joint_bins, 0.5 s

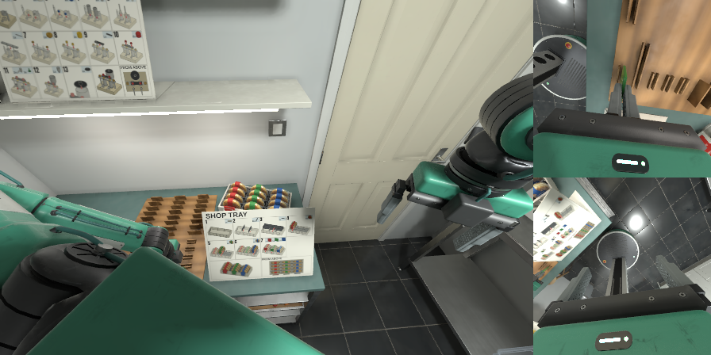R joints 108 41 -81 126 -67 98 -92, 403 -130 524, 0 0 -100, 0 -100 0, 110. L joints 28 94 -91 128 42 -43 -3, 218 462 90, 1 1 -100, 86 50 1, 4. Torso joints 874. Base. Head 26 43. Camera 129 39 811, 66 32 -68, 44 -90 0

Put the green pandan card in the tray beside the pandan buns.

128 128 128 128 128 128 128 255 149 142 171 129 204 95 64 0 128 128 128 128 128 128
